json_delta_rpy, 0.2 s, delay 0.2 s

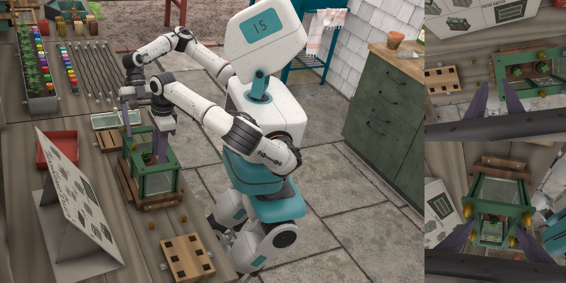R 443 -86 173, -10 61 -78, -99 -16 0, 99. L 419 117 220, 0 0 -100, 16 -99 0, 34. Base. Camera 614 1207 1079, -26 -77 -58, -96 24 11

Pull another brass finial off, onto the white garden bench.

{"left": {"position": {"x": -13.7, "y": -44.2, "z": -0.2}}}
